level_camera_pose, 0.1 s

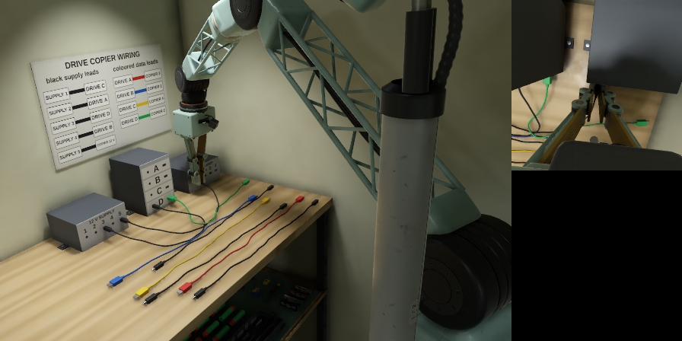R -225 552 1352, -5 100 3, 58 0 82, 10. Base. Camera 613, -2 37 93, 100 5 0
R444638588495600503558500582010 B500500500

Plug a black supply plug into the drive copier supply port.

R442638590495600504558500582000
